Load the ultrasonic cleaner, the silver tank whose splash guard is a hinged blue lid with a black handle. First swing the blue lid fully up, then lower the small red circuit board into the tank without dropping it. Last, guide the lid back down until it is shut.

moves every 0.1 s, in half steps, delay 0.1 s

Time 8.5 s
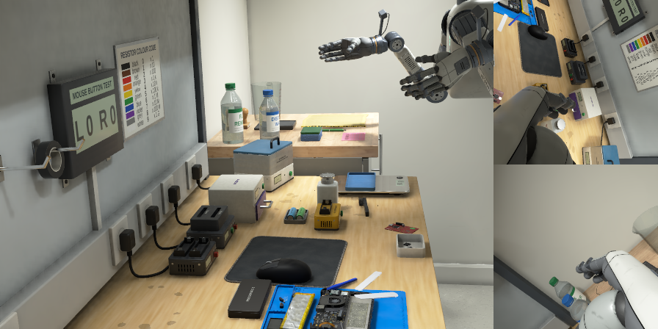C513 R571531818429514431430498572096t515488623i521606624m504606625r487607622l472604602e666575853 L599536670422517560549458576096t515512623i521394624m504394625r487393622l472396602e676570697

hold
Lt507496501i500497499m500499500
Lt537474501i501491496m500491499r500496499
Lt558443487i503475486m500478495r499487495l497496497
Lt551418467i505469479m500461483r497472485l494491493
Lt511411453i505470475m500464479r496469480l490484486
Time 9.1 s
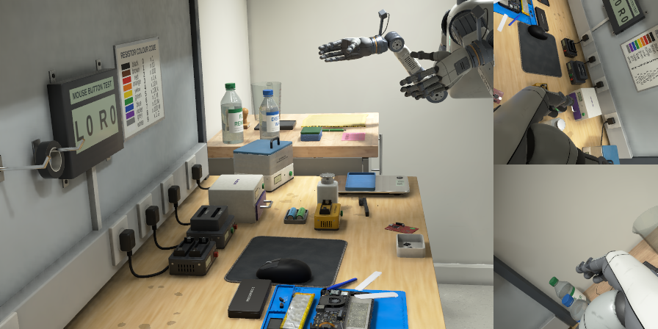C513 R571531818429514431430498572096t515488623i521606624m504606625r487607622l472604602e666575853 L599536670422517560549458576090t551490624i522385620m504384624r487388620l471395602e676570697

Lt486437463i503485485r496478484l491484485
Li501496496m501491491r498491492l494492492
Lt488489494i501498498m501499499l497497497
Lt494502505i501507506m500530519r500512510l499501500
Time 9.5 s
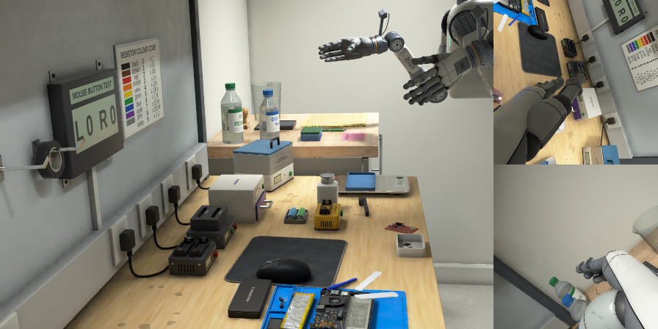C513 R571531818429514431430498572096t515488623i521606624m504606625r487607622l472604602e666575853 L599536670422517560549458576032t561400577i526360601m504348603r483358601l462382591e676570697

Lt491511513i502519515m500585516r503561520l502525513
Lt484518516i502528519m501607475r506599492l512567505
Lt478516511i502520513m501578445r507588450l517578471
Lt483512506i500513506r503545442l511552450
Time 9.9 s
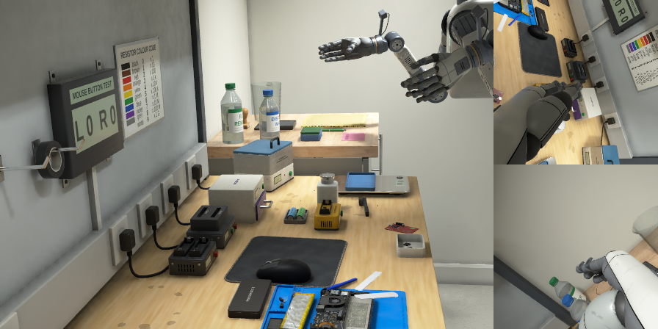C513 R571531818429514431430498572096t515488623i521606624m504606625r487607622l472604602e666575853 L599536670422517560549458576000t551409589i528377615m504430619r487418620l467411606e676570697

Lt490507502i500506502l507516461
Lt496503501m500500493l503499483
Lt499502500m500499494r500499494l501499495
R500506500 L500506500r500500498l500500498
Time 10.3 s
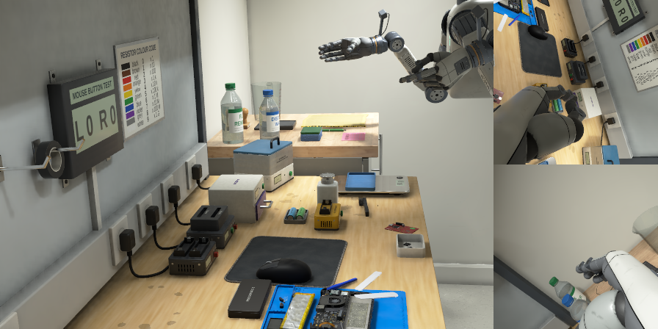C513 R571531818429514431430498572096t515488623i521606624m504606625r487607622l472604602e666575853 L599536670422517560549458576000t533421594i529390621m505460569r490463563l478463558e676570697

R500520500e502518501 L500520500r500500498l500500499e499518502
R500536500e500536500 L500536500r500500499e500536500
R500546500e501546498 L500544500e500544500
R500546500e503544499 L500544500r500499499e501544503
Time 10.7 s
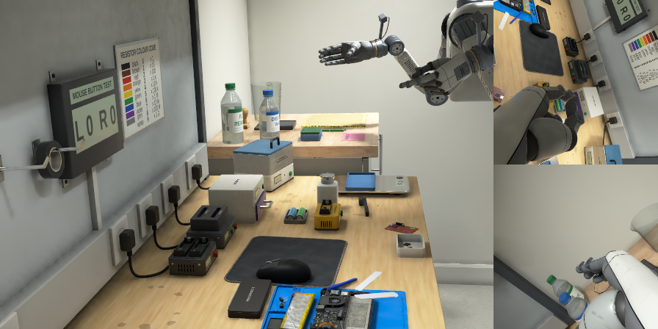C513 R571536818429514431430498572096t515488623i521606624m504606625r487607622l472604602e667579853 L599541670422517560549458576000t533422594i529390621m505459564r490463560l478463555e676574697

R500540500e499542502 L500540500e501542498
R500526500e492532503 L500526500e498532493
L500510500
hold
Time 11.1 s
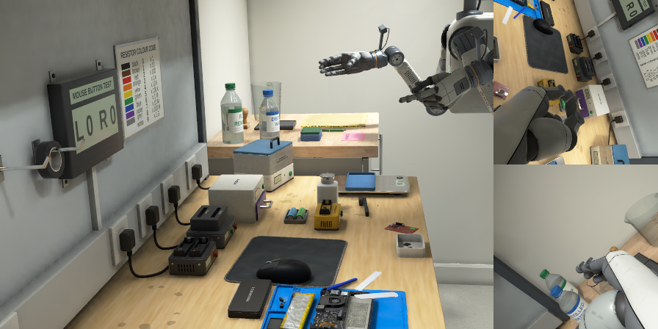C513 R571544818429514431430498572096t515488623i521606624m504606625r487607622l472604602e666587853 L599549670422517560549458576000t533422594i529390621m505459564r490462559l478463555e676582697

hold
hold
hold
L482504508491504501500
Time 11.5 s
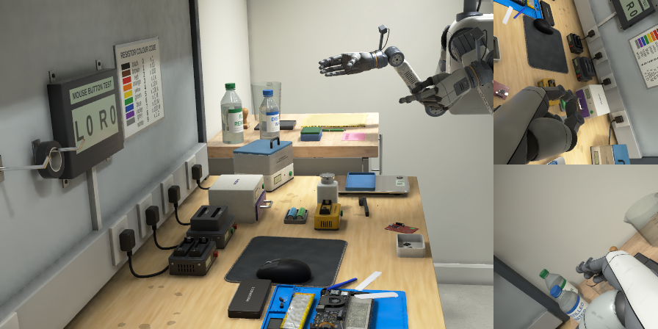C513 R571544818429514431430498572096t515488623i521606624m504606625r487607622l472604602e666587853 L599549670422517560549458576000t533422594i529390621m505459564r490462559l478463555e676582697

L460508519480510503500
L437510529466518504500
L421514537458522503500
L410516544453524505500
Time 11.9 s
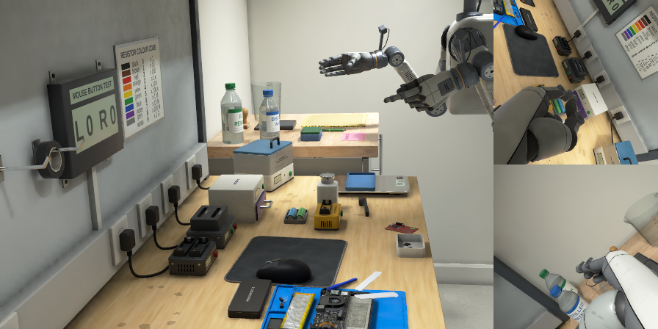C513 R571544818429514431430498572096t515488623i521606624m504606625r487607622l472604602e666587853 L589551675427527563557473577000t533422594i529390621m505459564r490462559l478463555e673583696

L406516547450524506500
L405516549448524505500
L405518550448524505500
L409520556447526505500
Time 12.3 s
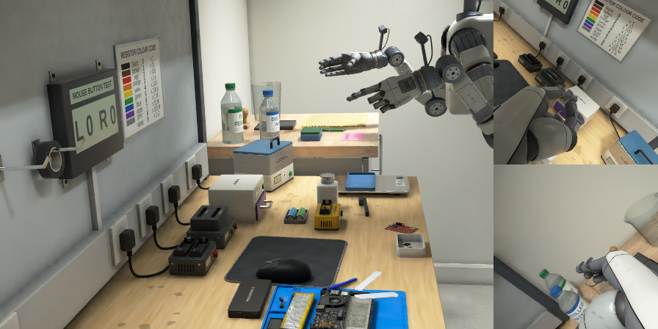C513 R571544818429514431430498572096t515488623i521606624m504606625r487607622l472604602e666587853 L569556685438548562572503570000t533422594i529390621m505459564r490462559l478463555e664582691

L416522566447526505500
L427522576447526505500
L435524584446526506500
L445526590446526506500
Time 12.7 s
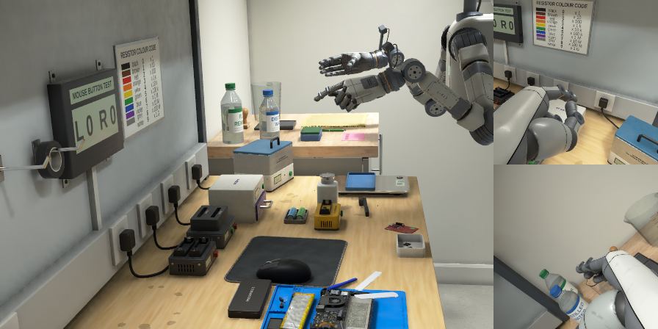C513 R571544818429514431430498572096t515488623i521606624m504606625r487607622l472604602e666587853 L552562700448570550583529547000t533422594i529390621m505459564r490462559l478463555e654577684

L454528594448526505500
L459530598448526505500
L461534594448526505500
L464544574453524505500
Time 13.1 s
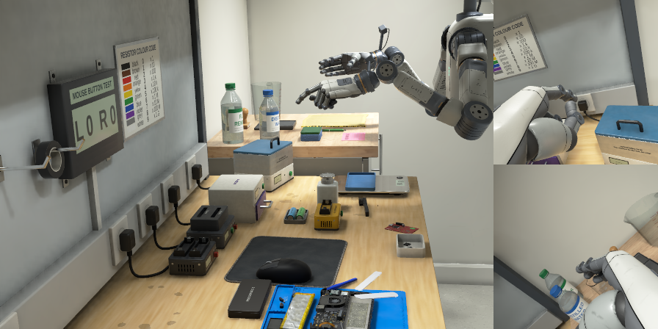C513 R571544818429514431430498572096t515488623i521606624m504606625r487607622l472604602e666587853 L543569719453584529588544515000t533422594i529390621m505459564r490462559l478463555e642572681

L469552552457522505500
L475552531466518504500
L481542514475512503500
L490524504
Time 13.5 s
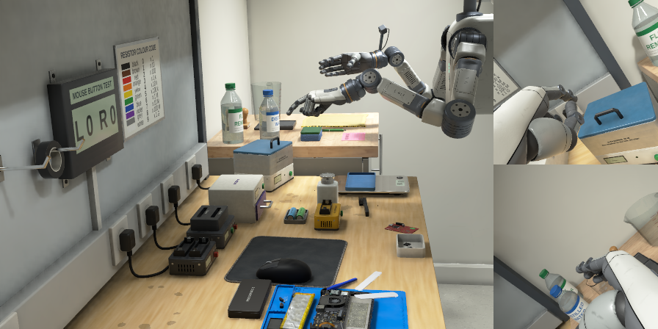C513 R571544818429514431430498572096t515488623i521606624m504606625r487607622l472604602e666587853 L537579728454588511587547488000t533422594i529390621m505459564r490462559l478463555e633571683

hold
L500500500500500500500
hold
L500504500
L495516502501500503500
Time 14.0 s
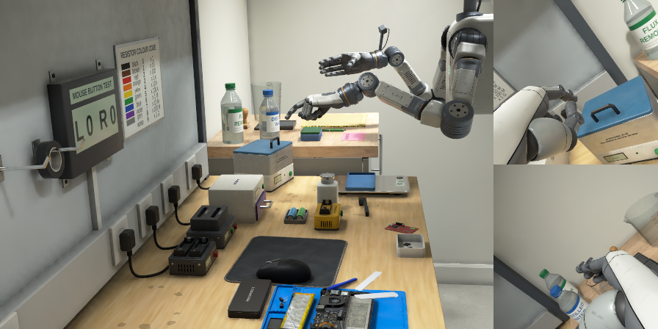C513 R571544818429514431430498572096t515488623i521606624m504606625r487607622l472604602e666587853 L536581729454588508587547485000t533422594i529390621m505459564r490462559l478463555e632571684

L492534503
L489550506500502504500
L486558507502502505500
L486556507502502505500
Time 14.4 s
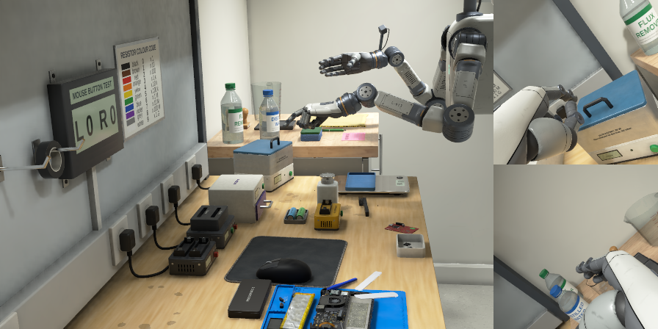C513 R571544818429514431430498572096t515488623i521606624m504606625r487607622l472604602e666587853 L534590730452587509586549484000t533422594i529390621m505459564r490462559l478463555e634574686

L484550507500502504500
L484540509
L483530510
L483524510
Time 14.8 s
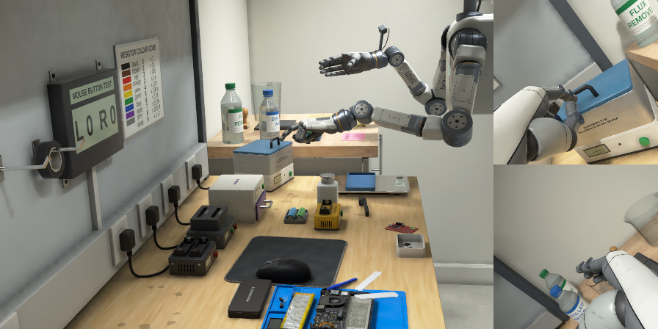C513 R571544818429514431430498572096t515488623i521606624m504606625r487607622l472604602e666587853 L530599731450586510584551484000t533422594i529390621m505459564r490462559l478463555e635578691

L483520510
L486500507499498497500
L491476507499498491500
L490456509500498485500
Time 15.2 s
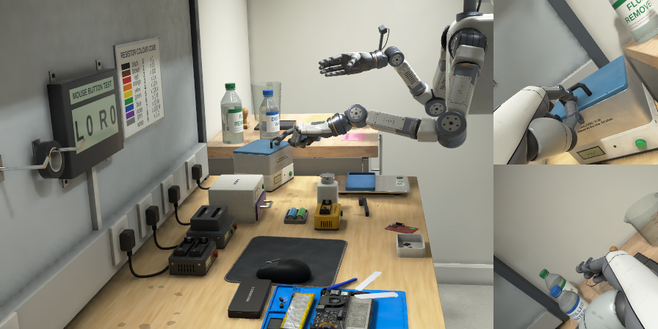C513 R571544818429514431430498572096t515488623i521606624m504606625r487607622l472604602e666587853 L527602733451587509585550484000t533422594i529390621m505459564r490462559l478463555e632580694

L485442511499498480500
L479436515496496477500i500499500
L471436519497496475500
L464440525498496473500
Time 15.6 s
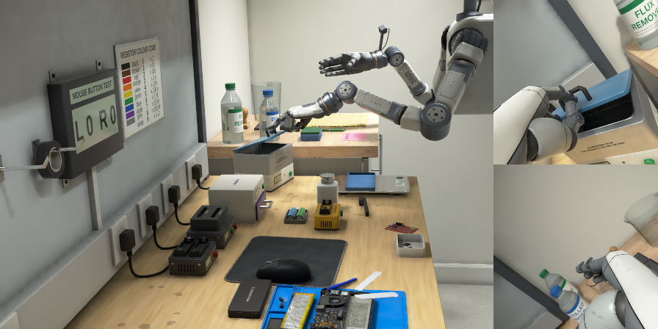C513 R571544818429514431430498572096t515488623i521606624m504606625r487607622l472604602e666587853 L524590736465593507592536486000t533422594i528392622m505459564r490462559l478463555e621574695

L457442526498496473500i500498499
L451446530496496473500i500497499
L447454531496496473500i501497499
L449464531497496475500
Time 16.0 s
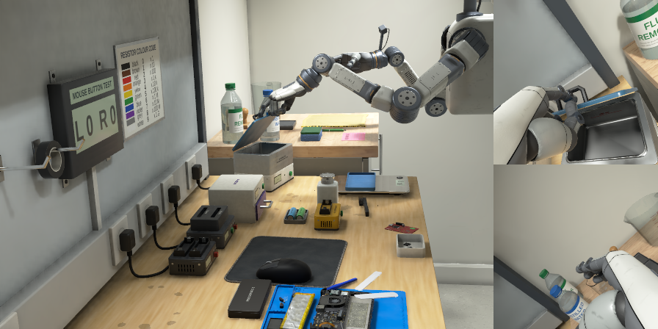C513 R571544818429514431430498572096t515488623i521606624m504606625r487607622l472604602e666587853 L515578742485599504598516488000t533422594i528390621m505459564r490462559l478463555e603563706

L450474529495496479500
L458486524496496483500t500502502
L469490518497496486500t500503504
L486482507500498496500
